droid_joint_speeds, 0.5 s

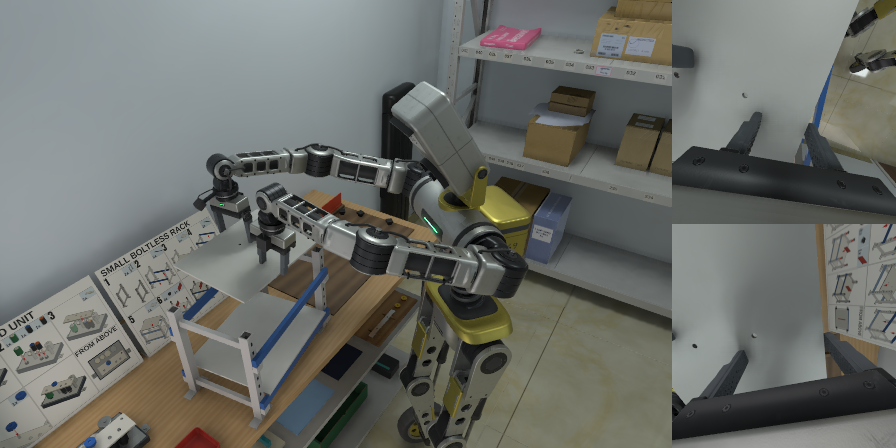R joints 102 26 -92 42 -82 103 -23, 586 -267 1144, -5 5 -100, 63 -77 -7, 106. L joints 107 -8 -95 50 -73 89 -82, 511 -92 1143, 7 -8 -99, -64 76 -11, 61. Torso joints 485. Base. Camera 619 939 1943, -22 -80 -55, -96 28 -3

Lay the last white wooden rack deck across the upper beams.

[0.00, 0.01, 0.00, 0.00, 0.00, 0.00, 0.00, 0.06, 0.00, -0.01, 0.00, -0.01, 0.00, 0.00, 0.00, 0.47, 0.000, 0.000, 0.000, 0.291]
